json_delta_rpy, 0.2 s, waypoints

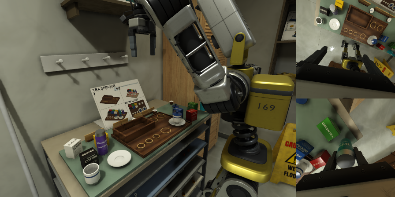R 278 -398 137, 0 0 -100, -55 -84 0, 49. L 356 189 488, 0 0 -100, 0 -100 0, 110. Base. Camera -40 684 501, 58 -75 -31, -80 -60 -4

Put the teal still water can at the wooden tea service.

{"right": {"position": {"x": 18.9, "y": 25.6, "z": 47.1}, "rotation": {"roll": 0.0, "pitch": 0.0, "yaw": 0.1}, "grip": 0.39}, "left": {"position": {"x": 0.2, "y": 0.0, "z": -0.1}}}
